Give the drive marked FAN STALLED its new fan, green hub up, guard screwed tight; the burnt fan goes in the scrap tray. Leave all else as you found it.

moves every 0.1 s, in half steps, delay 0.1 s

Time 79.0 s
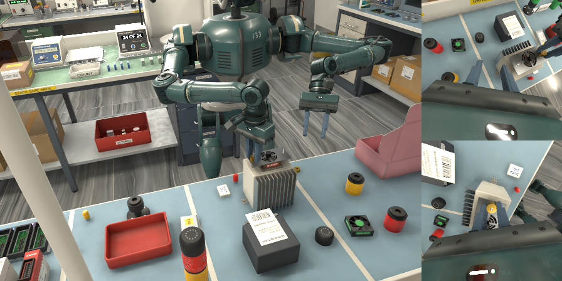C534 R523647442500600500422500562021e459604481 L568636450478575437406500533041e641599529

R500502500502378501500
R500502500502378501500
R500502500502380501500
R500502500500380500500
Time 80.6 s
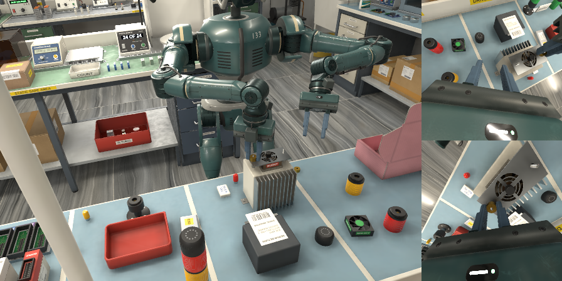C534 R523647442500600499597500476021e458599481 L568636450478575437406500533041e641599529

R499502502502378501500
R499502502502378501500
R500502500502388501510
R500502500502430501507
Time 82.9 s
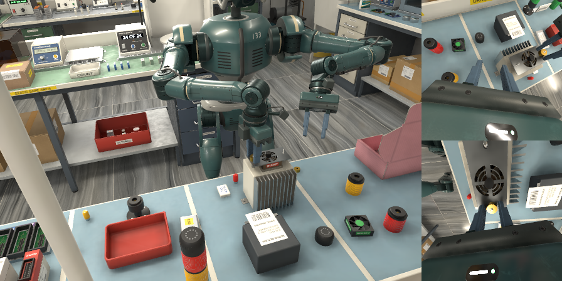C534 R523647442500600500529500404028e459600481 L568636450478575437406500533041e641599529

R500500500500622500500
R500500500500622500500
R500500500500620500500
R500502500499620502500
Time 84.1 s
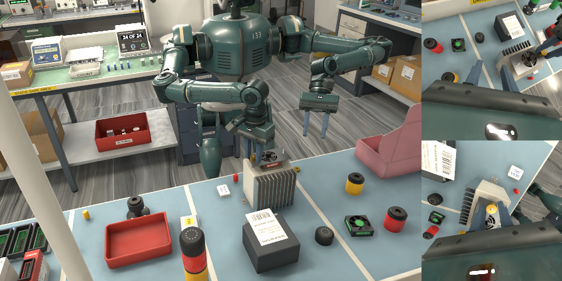C534 R523647442500600500432500573028e459603481 L568636450478575437406500533041e641599529

R500500500500622500500
R500500500500612500472
R500500500500570500500
R497500501500526500500
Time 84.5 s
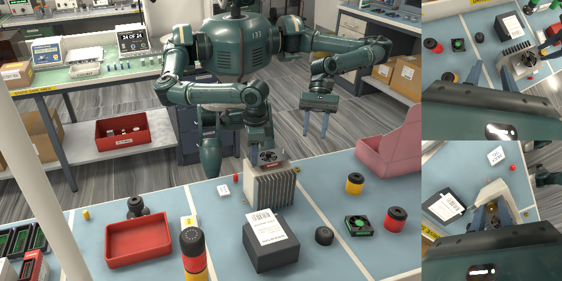C534 R523647442501600500512500599025e460606481 L568636450478575437406500533041e641599529

R499500502
hold
hold
R499500502500450500500
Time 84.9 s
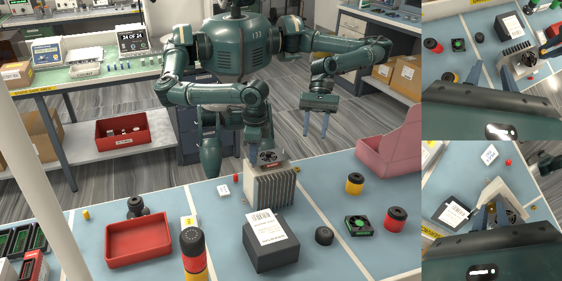C534 R523647442501600500524500597021e460606481 L568636450478575437406500533041e641599529

R499500502500400500500
R499500502500380500500
R499500502500378500500
R499500502500376500500
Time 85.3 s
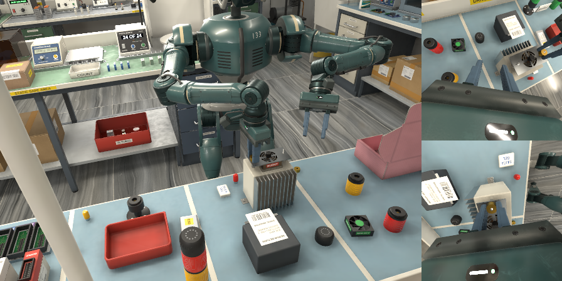C534 R523647442501600500458500591021e459605481 L568636450478575437406500533041e641599529

R499500502500376500500
R500500500500376500500
R500500500500376500500
R500500500500378500500
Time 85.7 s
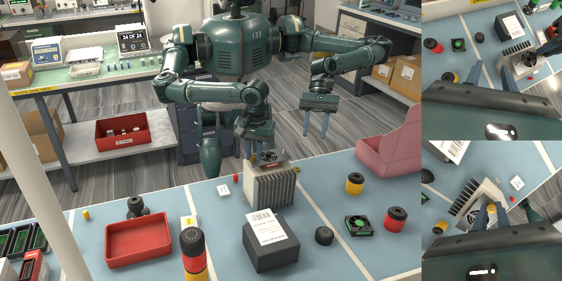C534 R523647442500600500403500523021e459603481 L568636450478575437406500533041e641599529

R500500500500380500500
R500500500500380500500
R500500500500378500500
R500500500502378501500
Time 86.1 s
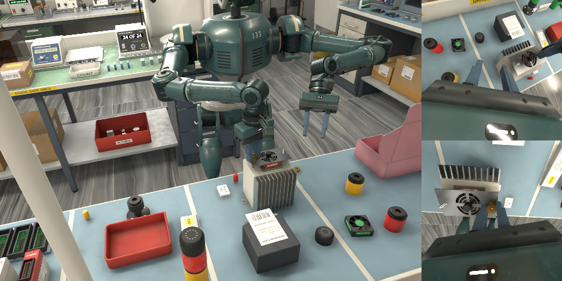C534 R523647442500600500421500438021e459601481 L568636450478575437406500533041e641599529

R500500500502378501500
R500500500500380500500
R500500500500380500500
R500500500500378500500
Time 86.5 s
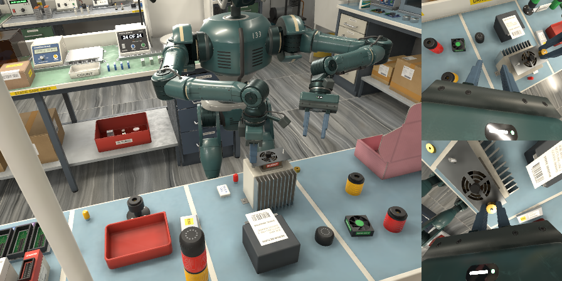C534 R523647442500600500499500400021e458600481 L568636450478575437406500533041e641599529

R500498500502378501500
R500498500502380501500
R499498502502378501500
R499498502502378501500
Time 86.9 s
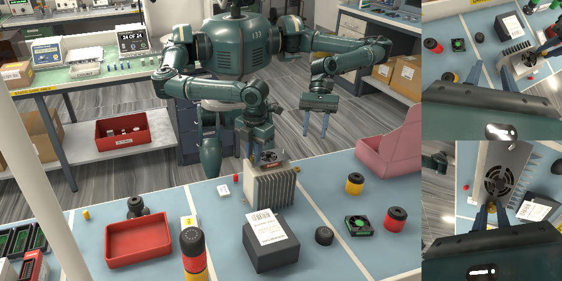C534 R523647442500600499577500436021e458599481 L568636450478575437406500533041e641599529

R499498502502380501500
R499498502502380501500
R499498502502378501500
R499498502502378501500
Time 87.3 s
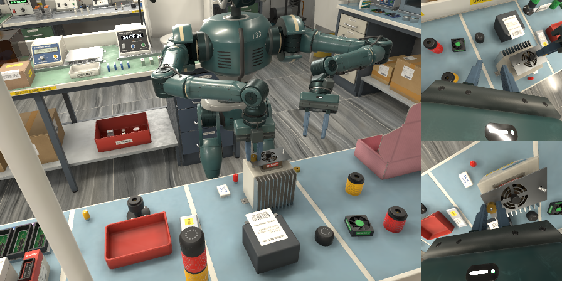C534 R523647442501600499598500520021e458598481 L568636450478575437406500533041e641599529

R499498502502386501510
R499498502502430501508
R499498502502474501500
hold
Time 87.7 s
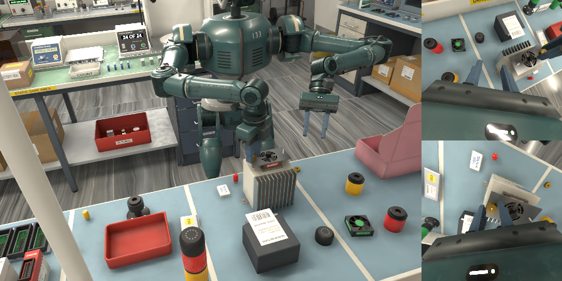C534 R523647443501600500565500576029e458598481 L568636450478575437406500533041e641599529

hold
hold
R500502500500550500500e503508499
R500502500499600502500
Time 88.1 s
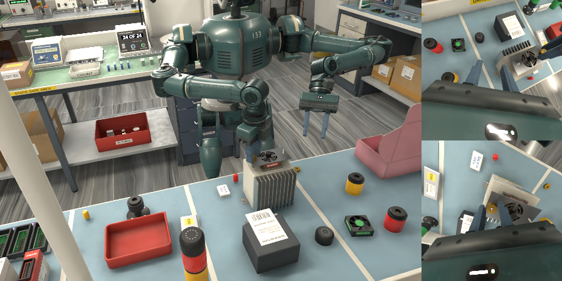C534 R523647443500600500568500574029e458598481 L568636450478575437406500533041e641599529

R500500500499620502500
R500498500500620500500
R500500500498620499500
R500500500500622500500
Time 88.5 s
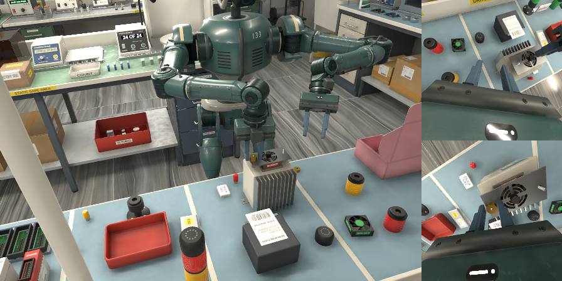C534 R523647443500600500600500495029e459599481 L568636450478575437406500533041e641599529

R500500500500622500500
R500500500500622500500
R500500500499620502500
R500500500499620502500
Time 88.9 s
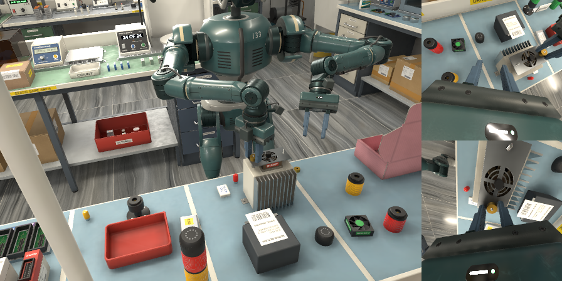C534 R523647443500600500558500419029e458600481 L568636450478575437406500533041e641599529

R500500500498620499500
R500500500498620499500
R500500500500622500500
R502500501500622500500
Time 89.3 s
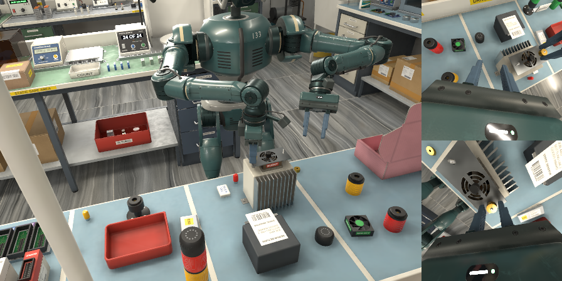C534 R523647442500600500473500404029e458600481 L568636450478575437406500533041e641599529

R500500500500620500500
R500500500500620500500
R498500499499622502500
R500500500499620502500
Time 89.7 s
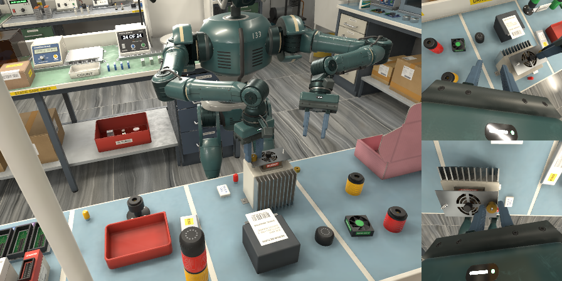C534 R523647443500600500408501460029e459601481 L568636450478575437406500533041e641599529

R500500500500620500500e502514501
R500500500500622500500
R500502500500622500500
R500500500499622502500
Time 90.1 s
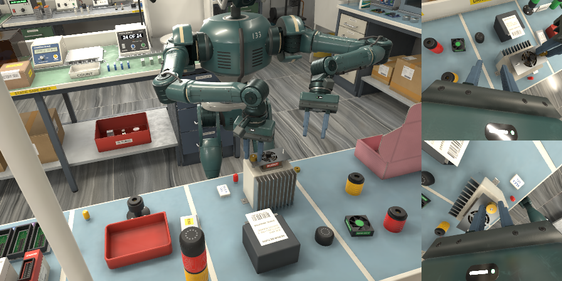C534 R523647442500600500412500547029e459603481 L568636450478575437406500533041e641599529

R500500500499620502500
R500500500500620500500
R500500500500620500500
R500500500500614500472
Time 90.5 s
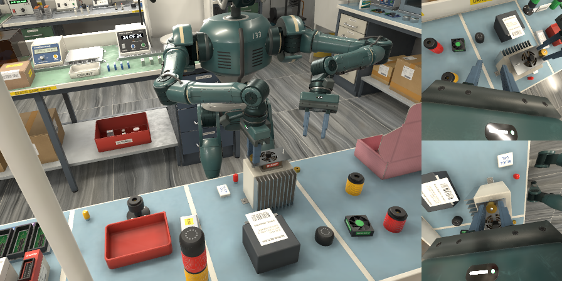C534 R523647442500600500481500598029e459605481 L568636450478575437406500533041e641599529

R500500500500572500500
R500500500500526500500
hold
hold
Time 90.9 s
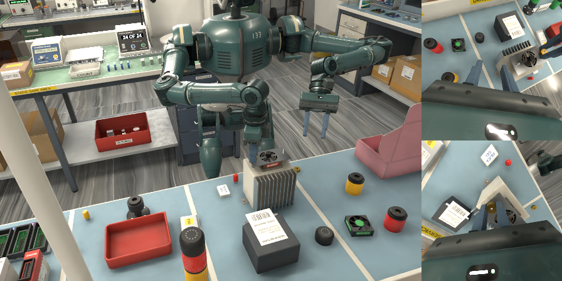C534 R523647442501600500525500597021e460605481 L568636450478575437406500533041e641599529

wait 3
R499500502
hold
hold
R499500502500450500500
R499500502500400500500
R499500502500380500500
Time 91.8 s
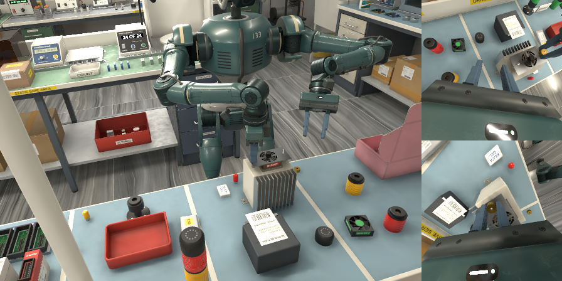C534 R523647442500600500500500600021e459605481 L568636450478575437406500533041e641599529

R499500502500378500500
R499500502500378500500
R499500502500378500500
R499500502500378500500
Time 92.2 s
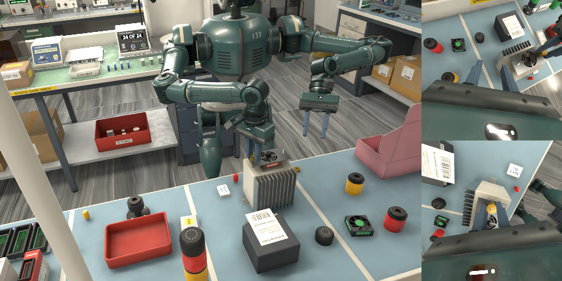C534 R523647442500600500423500564021e459603481 L568636450478575437406500533041e641599529

R499500502500376500500
R499500502500378500500
R499500502502378501500
R499500502502376501500
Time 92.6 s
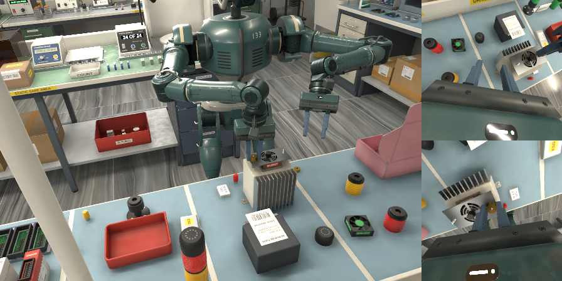C534 R523647442500600500402500479021e459602481 L568636450478575437406500533041e641599529

R499500502500378500500
R499500502500378500500
R499500502502378501500
R499500502502378501500
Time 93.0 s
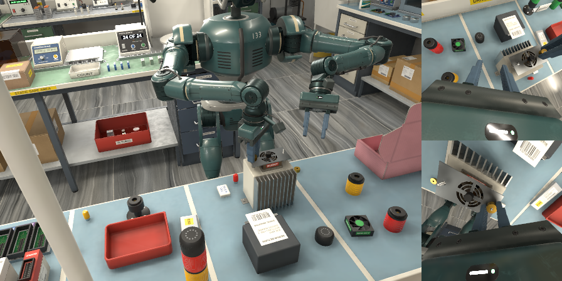C534 R523647442500600500456500410021e458601481 L568636450478575437406500533041e641599529

R499500502502378501500
R499500502502378501500
R501500503502378501500
R501500503502378501500
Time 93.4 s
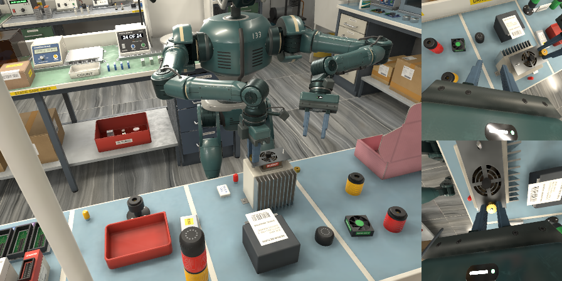C534 R523647442500600499542499409021e458600481 L568636450478575437406500533041e641599529

R501500503502378501500
R499500502502378501500
R499500502502378501500
R498498503502378501500
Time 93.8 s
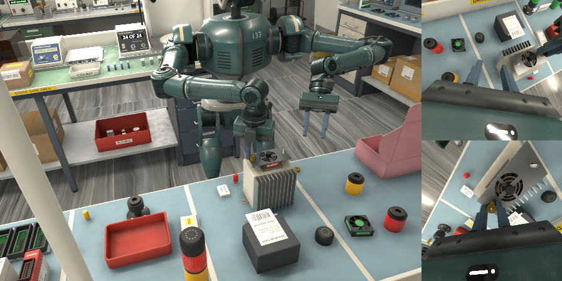C534 R523647442501600499597499476021e458599481 L568636450478575437406500533041e641599529

R498498503502378501500
R498498503502380501500
R498498503501388503510
R499498502501428503508
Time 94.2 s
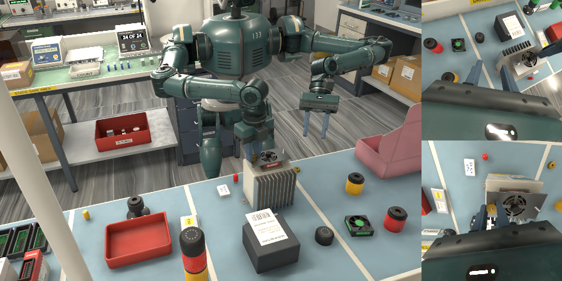C534 R523647442501600500580499560022e458598481 L568636450478575437406500533041e641599529

hold
R500502500500496500500
hold
R500500500
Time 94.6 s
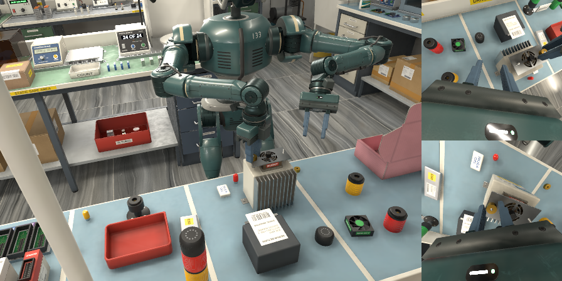C534 R523647443500600500565500576029e458598481 L568636450478575437406500533041e641599529

hold
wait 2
R500500500500550500500
R500500500500600500500
R500500500500618500500
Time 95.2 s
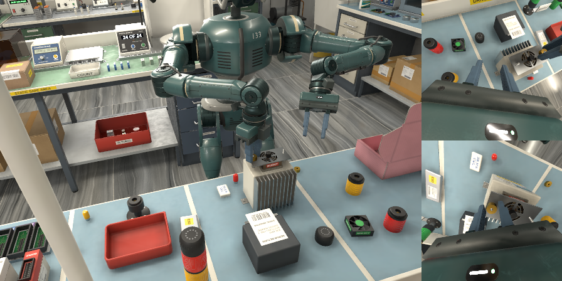C534 R523647443500600500575500566029e458598481 L568636450478575437406500533041e641599529

R500500500500620500500
R500500500500620500500e503508499
R500500500500620500500
R500500500500620500500
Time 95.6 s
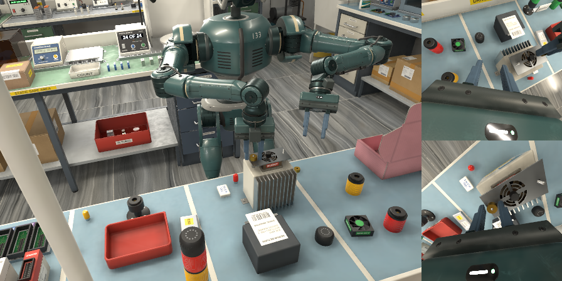C534 R523647443500600500599500484029e458599481 L568636450478575437406500533041e641599529

R500500500500622500500
R500502500500622500500
R500500500499620502500
R500500500499620502500
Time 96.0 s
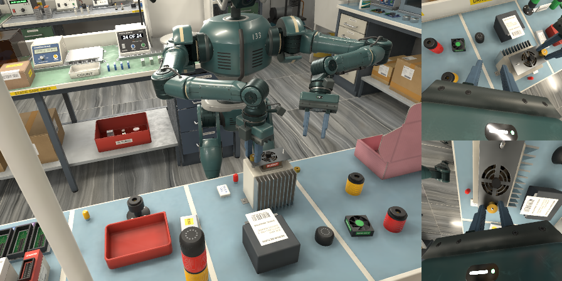C534 R523647443500600500549500413029e458600481 L568636450478575437406500533041e641599529

R500500500498620499500
R500500500498620499500
R500500500500622500500
R502500501500622500500
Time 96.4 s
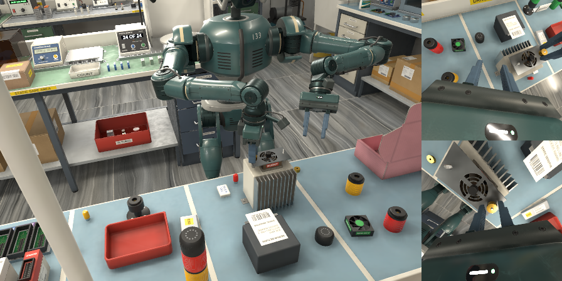C534 R523647443500600500463500407029e458600481 L568636450478575437406500533041e641599529

R500500500499620502500e504510500
R500500500499620502500
R500500500500622500500
R500500500500622500500
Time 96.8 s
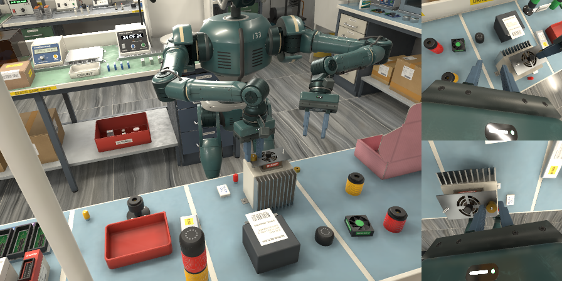C534 R523647443500600500405500470029e459602481 L568636450478575437406500533041e641599529

R500500500500620500500
R500500500500620500500
R500500500499620502500
R500500500499622502500
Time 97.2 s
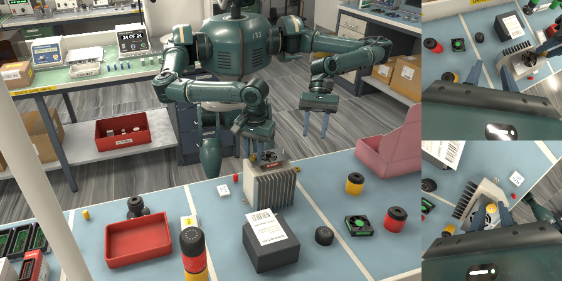C534 R523647443501600500417500556029e459603481 L568636450478575437406500533041e641599529

R500500500500622500500
R500500500500620500500
R498500499500612500471
R500500500500570500500
